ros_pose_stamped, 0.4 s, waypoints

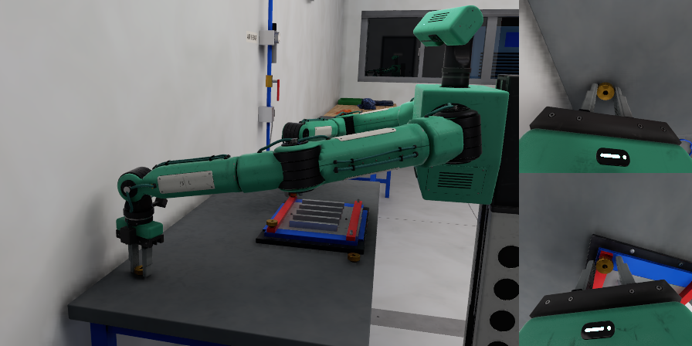R 526 -160 907, 0 1 -100, -90 -43 -1, 40. L 779 479 867, 1 -1 -100, -94 33 -1, 30. Base. Camera 251 1453 1356, 23 -95 -23, -97 -24 1
right_pose: {position: {x: 0.5261, y: -0.1603, z: 0.9067}, orientation: {x: -0.845, y: 0.534, z: 0.000, w: 0.003}}
right_gripper: {position: 0.0399}
left_pose: {position: {x: 0.7790, y: 0.4794, z: 0.8669}, orientation: {x: -0.578, y: 0.816, z: -0.005, w: 0.002}}
left_gripper: {position: 0.0304}
base: {forward: 0.0000, left: 0.0000, turn_left: 0.000}

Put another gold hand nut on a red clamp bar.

right_pose: {position: {x: 0.5263, y: -0.1599, z: 0.9060}, orientation: {x: -0.989, y: 0.148, z: -0.003, w: 0.003}}
left_pose: {position: {x: 0.7791, y: 0.4798, z: 0.8670}, orientation: {x: -0.578, y: 0.816, z: -0.005, w: 0.002}}
left_gripper: {position: 0.0167}
